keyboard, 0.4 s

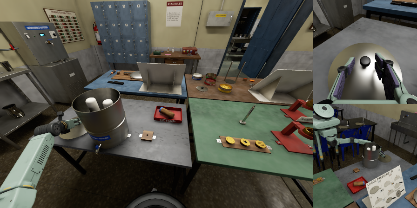R -578 545 503, -27 58 77, 94 0 33, 54. Base. Camera 608, 0 61 79, 100 0 0

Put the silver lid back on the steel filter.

> a3 f7 w9
